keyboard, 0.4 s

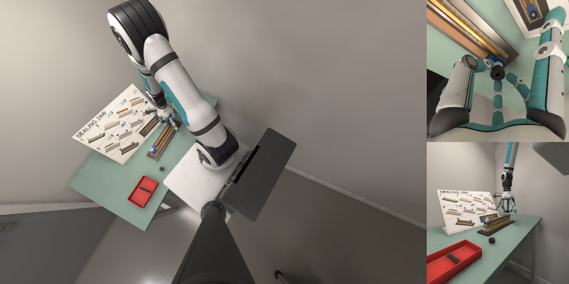R -289 828 487, 0 100 0, 62 0 79, 35, tips 0 -25 147, 104 -34 137, 15 21 147, -15 21 147, -105 -34 136. Base. Camera 927, 0 93 36, 100 0 0

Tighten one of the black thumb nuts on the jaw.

> q45 index 4 -1 -2 little -3 -1 -3
